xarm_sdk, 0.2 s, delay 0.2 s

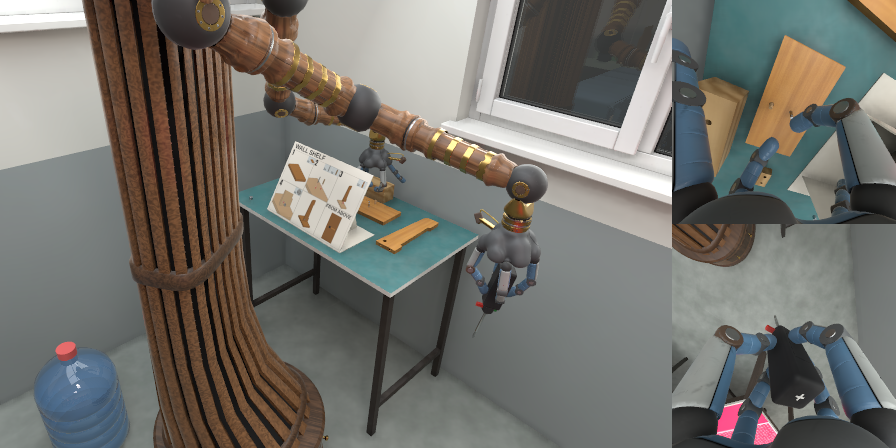R 716 -63 269, 0 0 -100, 99 -10 0, 34, tips 0 -28 176, 31 -8 178, 13 26 176, -22 9 175. L 297 739 98, 1 -1 -100, 63 -78 2, 29, tips 0 25 163, 143 0 160, 0 -24 162, -146 0 158. Base. Camera 523 -1042 964, -18 85 -50, 97 23 5
right.set_servo_cartesian([716.4, -63.1, 268.7, -180.0, -0.2, 84.1])
right.set_gripper_position(150)
right.move_thumb(0.0, -27.6, 176.1)
right.move_index(30.5, -8.2, 177.9)
right.move_middle(12.6, 26.3, 176.0)
right.move_ring(-21.5, 8.6, 174.9)
left.set_servo_cartesian([296.6, 738.7, 98.3, 178.9, -0.1, 39.1])
left.set_gripper_position(126)
left.move_thumb(0.0, 24.5, 162.6)
left.move_index(143.0, 0.0, 160.3)
left.move_middle(0.3, -24.0, 162.3)
left.move_ring(-145.9, 0.2, 157.6)
base.move(0.0, 0.0, 0.0)

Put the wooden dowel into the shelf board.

right.set_servo_cartesian([716.3, -63.0, 269.6, -180.0, -0.2, 84.1])
right.set_gripper_position(82)
right.move_thumb(1.0, 2.4, 156.2)
right.move_index(-20.4, -2.1, 138.0)
right.move_middle(1.6, -14.7, 148.0)
right.move_ring(14.5, 1.6, 148.9)
left.set_servo_cartesian([296.3, 738.0, 99.9, 178.7, 0.2, 39.1])
left.set_gripper_position(127)
left.move_thumb(0.0, 24.3, 162.6)
left.move_index(147.0, 0.0, 156.3)
left.move_middle(0.4, -24.2, 162.5)
left.move_ring(-145.4, 0.2, 158.2)
base.move(-0.1, -0.1, 0.0)
